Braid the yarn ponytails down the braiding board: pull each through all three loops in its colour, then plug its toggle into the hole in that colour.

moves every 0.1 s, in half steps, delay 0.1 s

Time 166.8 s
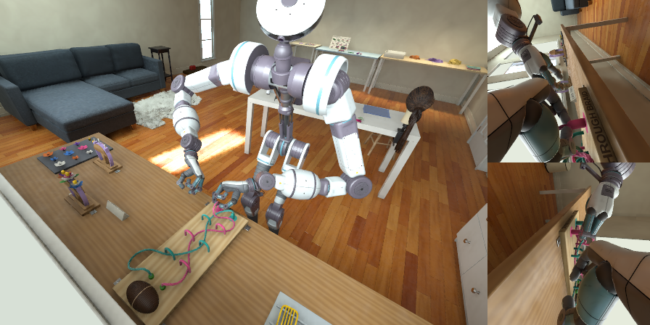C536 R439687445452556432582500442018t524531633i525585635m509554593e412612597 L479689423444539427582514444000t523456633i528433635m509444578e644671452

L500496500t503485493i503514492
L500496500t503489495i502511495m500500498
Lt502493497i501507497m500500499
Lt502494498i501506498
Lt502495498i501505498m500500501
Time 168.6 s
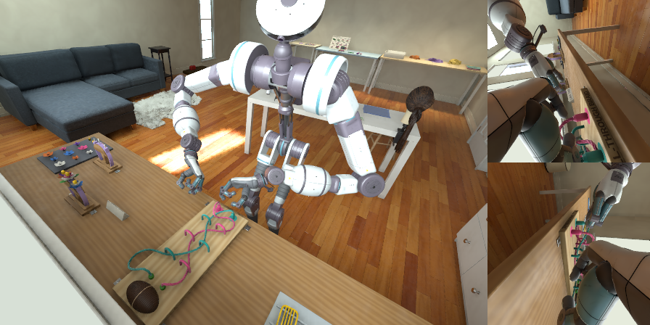C536 R439687445452556432582500442018t524531633i525585635m509554593e412612597 L493685423446544428582508443019t524469633i525414635m508446593e656662446

R509480507504500498500t500492502i499508501 L584496440507500483500
R511474507506500496500t497490508i498510507 L582490438507500487500
R511472509508498495500t496489513i497510512 L577484434509500491500t500502501i500498500
R511470509508498495500t498491515i498506514 L575480430509500491500t500506500i500495499
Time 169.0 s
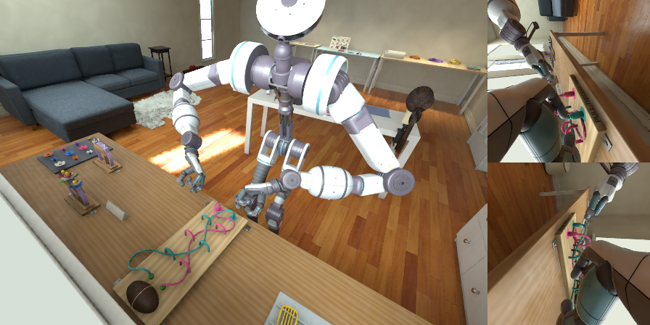C536 R440683446453558434582499442030t523524636i524593638m509554593e410608597 L511684410452553430582501443019t524469633i525414635m508446593e670643429

R511470509506500496500t500493511 L569474427509500491500t500509503i499492502
R511474509506500496500i499503505 L563472427510500493500t496510509i497490508
R509476507506500498500 L555472430510500493500t496510514i497493512
R506486504504500498500 L542478445508500495500t498510515i498492514
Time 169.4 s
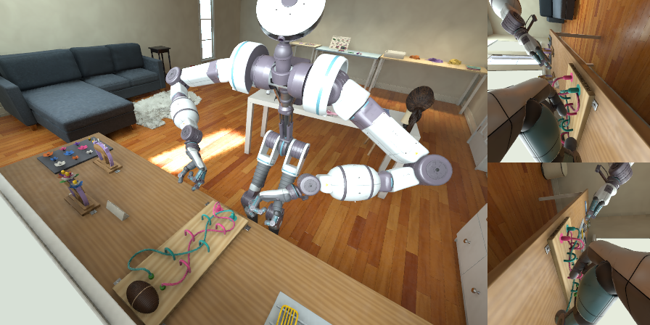C536 R443677448455563436582500442044t521513651i522601652m509554593e407600596 L526679395455561434582500443032t524477637i524406638m508446593e681617414

R502496502 L527486460504498496500i499495510
L514494479502498498500t501503505i499496505
hold
hold
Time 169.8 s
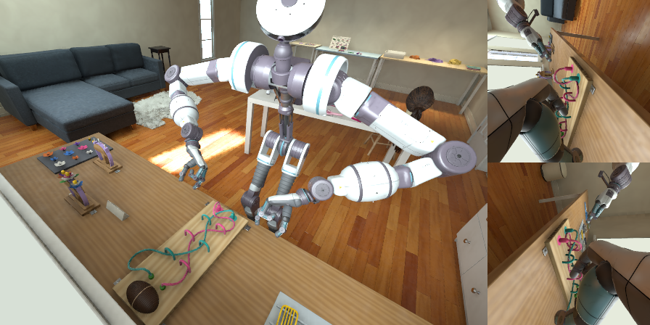C536 R444675449456565437582500443045t522513652i521603653m509554593e406598595 L533676386457564437583500444046t522488652i521397653m508446593e684602408

hold
hold
hold
hold
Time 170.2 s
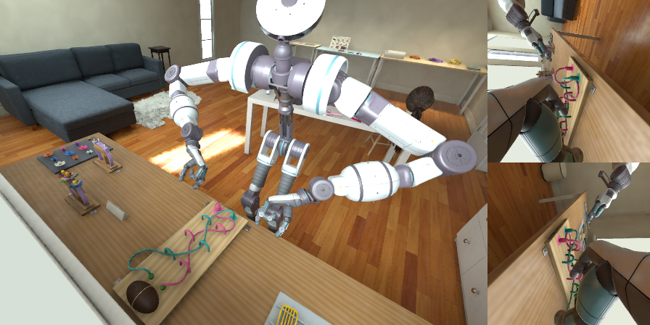C536 R444675449456565437582500443045t522513652i521603653m509554593e406598595 L533676386457564437583500444046t522487652i521397653m508446593e684602408

hold
hold
hold
hold
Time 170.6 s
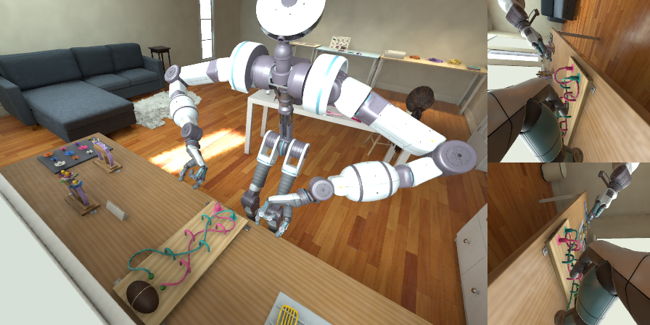C536 R444675449456564437582500443045t522513652i521603653m509554593e406598595 L533676386457564437583500444046t522487652i521397653m508446593e684602408

hold
hold
hold
hold
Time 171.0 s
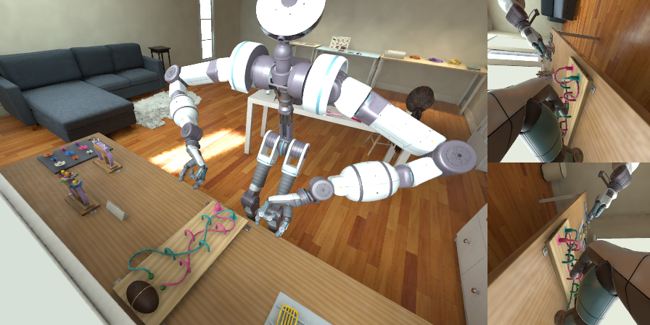C536 R444675449456564437582500443045t522513652i521603653m509554593e406598595 L533676386457564437583500444046t522487652i521397653m508446593e684602408

done
